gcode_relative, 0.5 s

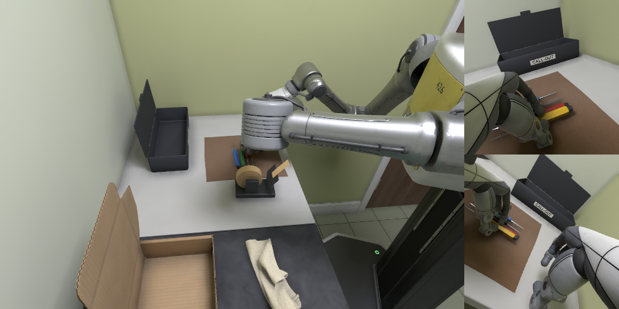R 525 -264 853, 13 4 -99, 93 33 14, 16, tips 16 28 123, 18 74 124, 7 47 80, -11 43 71. L 557 -119 813, 28 -34 -90, -93 -34 -16, 0, tips 18 -40 122, 19 -63 123, 7 -48 70, -11 -45 62. Base. Camera 420 674 1464, 20 -74 -65, -96 -27 1

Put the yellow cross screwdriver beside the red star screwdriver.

T1 G91 G1 X0.0 Y0.0 Z0.0 A0.0 B0.0 C0.0 S16.1
T2 G91 G1 X-0.1 Y0.3 Z5.3 A0.0 B0.0 C0.0 S1.0
T2 M100 (thumb) -1.1 5.6 1.8
T2 M100 (index) -0.7 -5.0 1.8
